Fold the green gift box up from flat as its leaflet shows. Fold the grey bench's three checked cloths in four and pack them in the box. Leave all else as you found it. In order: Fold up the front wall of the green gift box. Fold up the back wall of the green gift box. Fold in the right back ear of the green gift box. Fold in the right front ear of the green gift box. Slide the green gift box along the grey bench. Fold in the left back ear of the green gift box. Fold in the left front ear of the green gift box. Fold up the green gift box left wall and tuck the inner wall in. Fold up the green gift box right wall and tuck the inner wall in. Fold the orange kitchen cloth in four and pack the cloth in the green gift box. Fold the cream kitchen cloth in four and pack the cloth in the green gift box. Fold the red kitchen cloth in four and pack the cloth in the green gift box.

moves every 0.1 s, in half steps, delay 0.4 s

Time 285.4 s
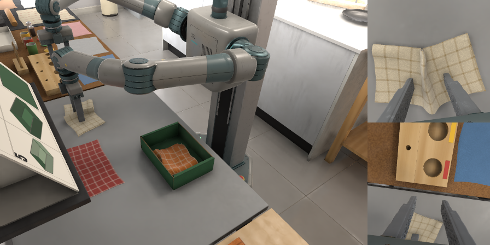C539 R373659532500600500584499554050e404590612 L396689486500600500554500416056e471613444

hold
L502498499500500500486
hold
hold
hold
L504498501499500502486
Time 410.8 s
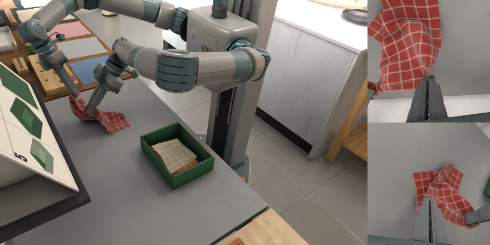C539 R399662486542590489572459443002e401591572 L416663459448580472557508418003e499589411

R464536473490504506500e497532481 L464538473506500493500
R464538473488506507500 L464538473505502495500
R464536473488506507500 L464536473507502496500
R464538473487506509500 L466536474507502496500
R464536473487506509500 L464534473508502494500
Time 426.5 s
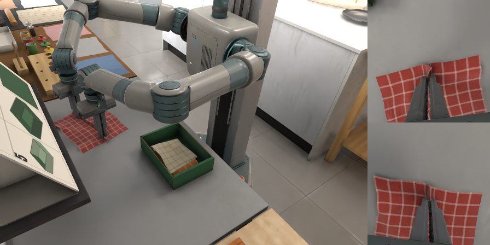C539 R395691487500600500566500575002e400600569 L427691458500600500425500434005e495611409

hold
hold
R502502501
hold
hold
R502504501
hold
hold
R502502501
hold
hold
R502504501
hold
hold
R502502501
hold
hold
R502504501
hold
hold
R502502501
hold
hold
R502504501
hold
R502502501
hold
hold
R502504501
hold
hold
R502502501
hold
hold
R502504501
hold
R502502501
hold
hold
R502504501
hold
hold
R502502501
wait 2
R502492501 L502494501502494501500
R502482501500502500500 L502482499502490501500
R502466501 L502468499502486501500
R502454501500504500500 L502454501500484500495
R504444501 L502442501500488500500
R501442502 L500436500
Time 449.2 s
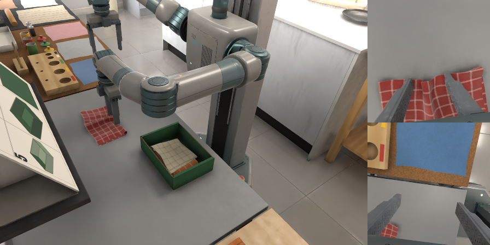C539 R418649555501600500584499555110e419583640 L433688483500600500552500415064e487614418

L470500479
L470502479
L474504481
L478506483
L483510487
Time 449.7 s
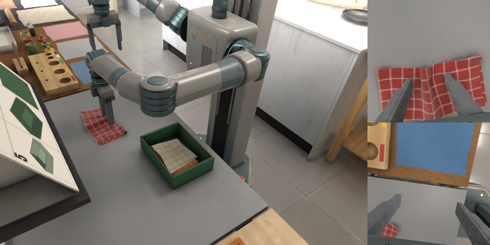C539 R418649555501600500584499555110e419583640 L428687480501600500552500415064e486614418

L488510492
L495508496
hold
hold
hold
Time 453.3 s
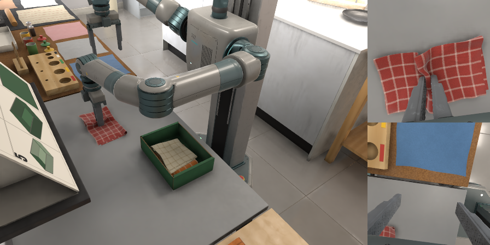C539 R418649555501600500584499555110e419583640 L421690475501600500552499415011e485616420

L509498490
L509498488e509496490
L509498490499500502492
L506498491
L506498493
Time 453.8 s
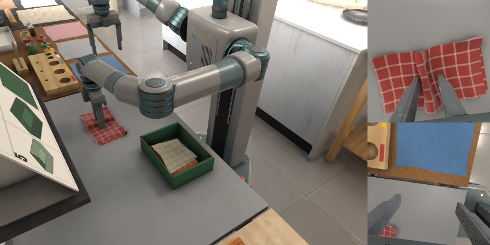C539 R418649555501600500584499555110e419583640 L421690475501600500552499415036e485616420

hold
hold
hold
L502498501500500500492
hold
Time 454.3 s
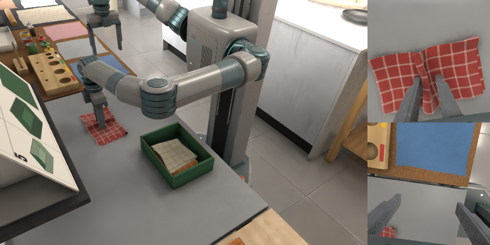C539 R418649555501600500584499555110e419583640 L422690473500600500552500415028e487615418

hold
hold
L504498499500500500490
L504498499500500500490
hold
hold
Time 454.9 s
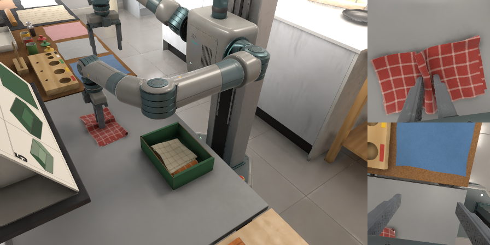C539 R418649555501600500584499555110e419583640 L422690473500600500552499415020e487615418

L502498501502500501494
L502498501502500501494
L502500501500500500494
L502500499500500500495
L502498499500500500495
L502498499500500500495
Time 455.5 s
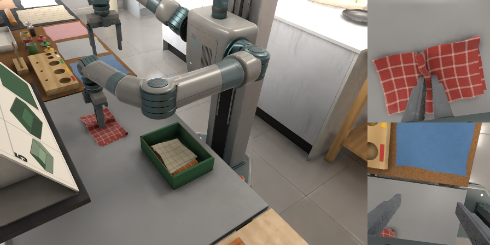C539 R418649555501600500584499555110e419583640 L423690473500600500552500415012e487615418

hold
hold
L502498499500500500512
L505498495
L506498493
L506498493
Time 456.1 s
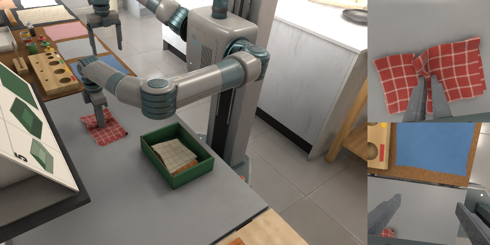C539 R418649555501600500584499555110e419583640 L423690473501600500552500415010e487615418

L505500495
L505502497
hold
L502500499
hold
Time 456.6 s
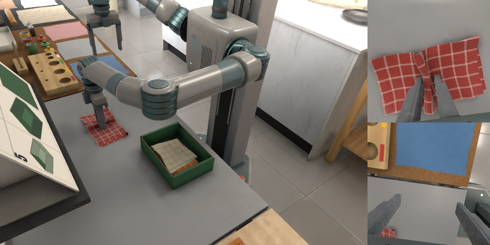C539 R418649555501600500584499555110e419583640 L423690472501600500552500415022e487615417

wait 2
L502502499
hold
L502504499
L502504499500500500490
L502504499500500500490
hold
L502502499
L502502499500500500493
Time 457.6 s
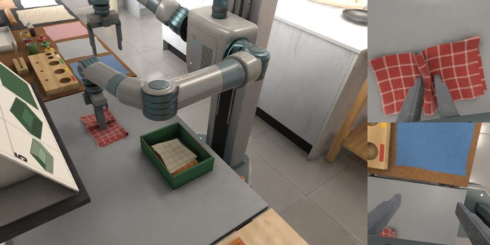C539 R418649556501600500584499555110e419583640 L423691472501600500552500415018e488616417

L502502499500500500493
hold
hold
hold
hold
hold
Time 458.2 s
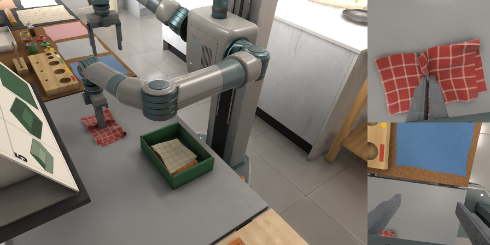C539 R418649555501600500584499555110e419583640 L423691472501600500552500415004e488616417

hold
hold
hold
L502504499
hold
L502502499
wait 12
L502504499
hold
L504502499
hold
hold
hold
hold
L502504499
hold
L502502499
hold
hold
hold
hold
hold
hold
L502504499
hold
hold
L502502499
hold
hold
hold
hold
hold
hold
hold
hold
hold
L502498499499500502500
L502494499
L502488499
L502480501
L502474501
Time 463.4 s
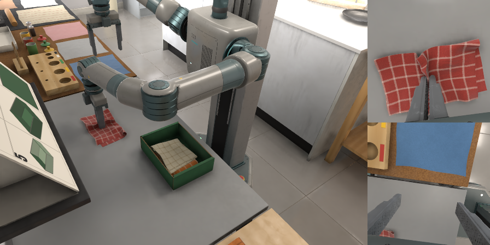C539 R418649555501600500584499555110e419583640 L423691472501600500552500415004e488616417

L502468501
L502464501
L504460501
L504464501500498500500
L502470499
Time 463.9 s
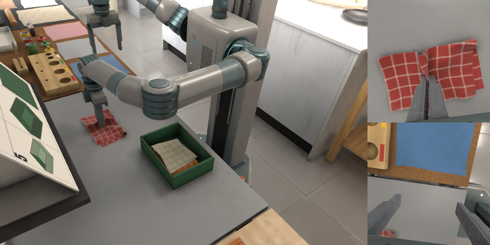C539 R418649555501600500584499555110e419583640 L423688472500600500552500415004e488615416

L502480499
hold
hold
hold
L502490501
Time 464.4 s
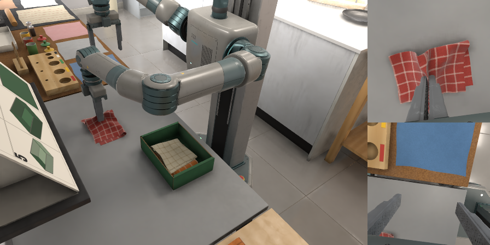C539 R418649555501600500584499555110e419583640 L423681472500600500553500415004e488611417

L502480501
L502468499
L502462499
L502456499
L502452499e501472504
L504448499e500466506
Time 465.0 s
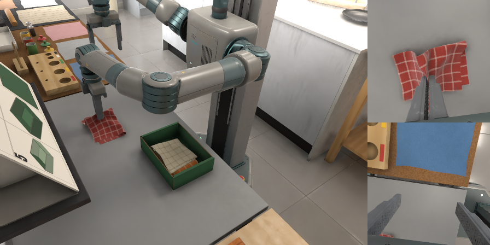C539 R418649555501600500584499555110e419583640 L423678472500600500553500415004e488609417

L504448499
L505448497
L507448496
L508448494
L510450492
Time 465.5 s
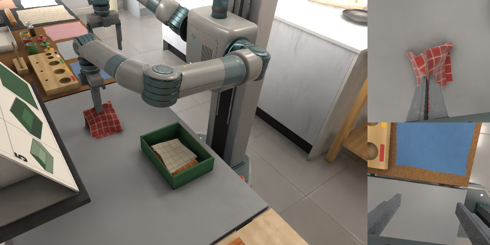C539 R418649555501600500584499555110e419583640 L423669471500600500553500415004e489604417

L515452490
L518454488
L523460485
L525466484
L523474484
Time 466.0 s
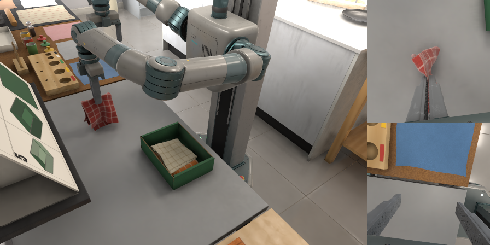C539 R418649555501600500584499555110e419583640 L424658471500600500553500415004e490598417

L518478486
L513488491
hold
hold
L504498499
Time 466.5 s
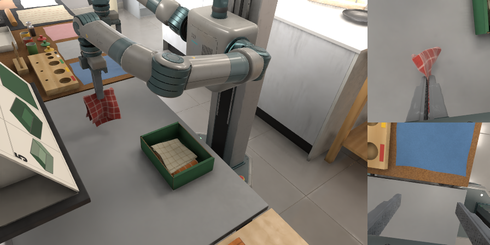C539 R418649555501600500584499555110e419583640 L428651467500600500553500415004e494594414

hold
hold
hold
hold
hold
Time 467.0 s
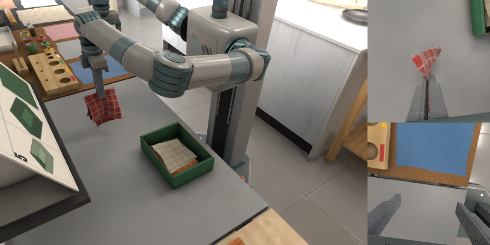C539 R418649555501600500584499555110e419583640 L429650467500600500553500415004e495593414

hold
hold
hold
hold
hold
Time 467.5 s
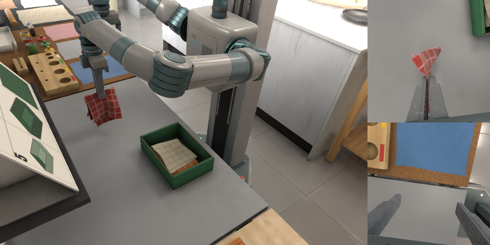C539 R418649555501600500584499555110e419583640 L429650467500600500553500415004e495593413

hold
hold
hold
hold
L512496501
L524494504
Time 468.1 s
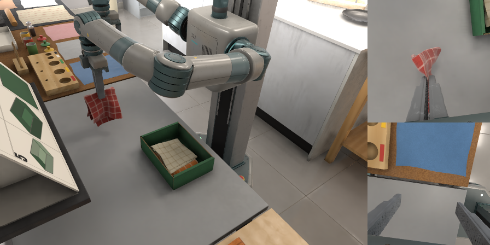C539 R418649555501600500584499555110e419583640 L429650467500600500553500415004e495593413

L535492508
L545490508502498501500
L553490510e526488480
L558490508502496501500
L561490506
L561492506502496501500
L559494504
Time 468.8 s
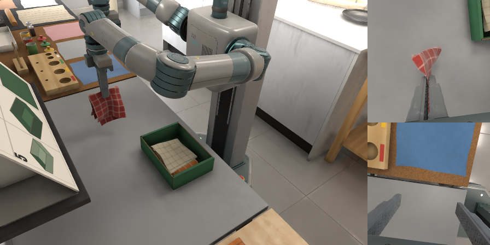C539 R418649555501600500584499555110e419583640 L434649468500600500553500415004e497593412

L560496502502498501500
L560496500502498501500
L562498500
L563498498504500501500
L563500498504500501500
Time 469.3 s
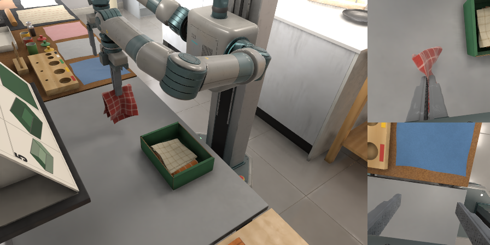C539 R418649555501600500584499555110e419583640 L446648469499600501555501416004e504590407

L562500494505500504500
L562500492
L559500487506500502500
L554500484506500502500
L549504478507500504500
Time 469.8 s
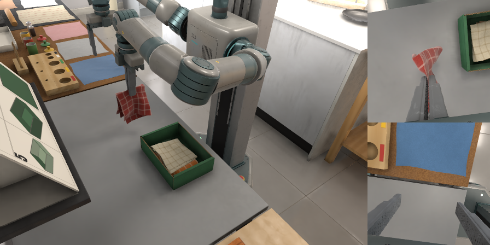C539 R418649555501600500584499555110e419583640 L458648469498600503556503417004e512590401

L549506474507500504500
L548508470509500505500
L547512465511500505500
L543514464511500507500
L540516461511500507500
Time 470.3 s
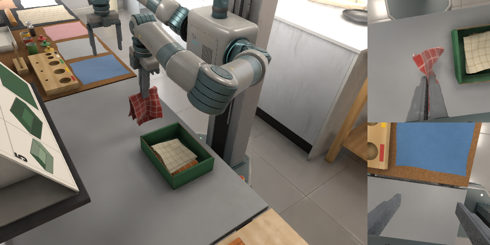C539 R418649555501600500584499555110e419583640 L470648466495600506555508417004e522592394

L536516460512500508500
L533520461512500508500
L529522460514500508500
L529524460512500509500
L529524460512500509500e594540482
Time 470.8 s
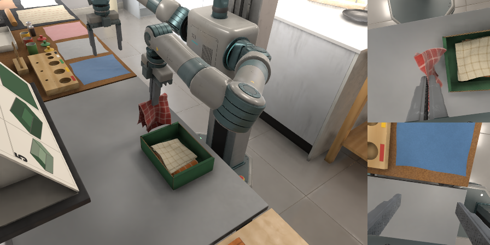C539 R418649555501600500584499555110e419583640 L479651459491599513555516418004e539599386

L529524462512500509500e592534488
L529526462511500507500
L529526462511500507500
L527528462509500506500
L527528462509500506500
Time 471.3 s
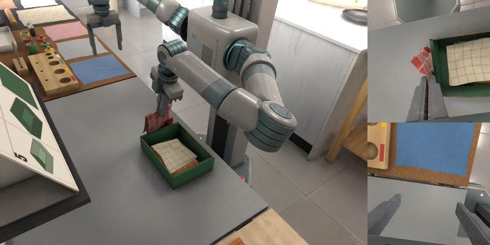C539 R418649555501600500584499555110e419583640 L485656451484596523553528420004e558608380

L527530462509500506500
L527530464511500507500
L527532464511498507500
L526532466511498507500
L526534466511500507500
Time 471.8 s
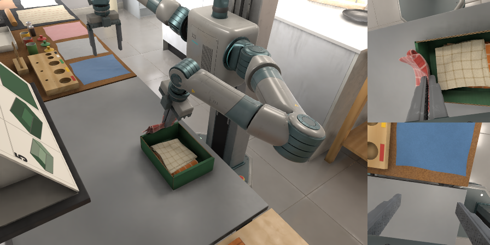C539 R418649555501600500584499555110e419583640 L491662442479593530552537423004e576615379

L524534467511500507500
L524534467511500507500
L524534467510500509500
L524534467510500509500
L525534468511500507500
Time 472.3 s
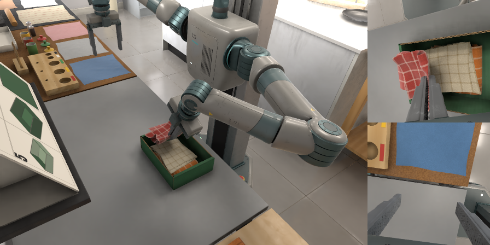C539 R418648555501600500584499555110e419583640 L496669435475589538550545426004e593620382

L523534469509500506500
L520530472507500506500
L517524478505500504500
L513518483503498503500
L509512490
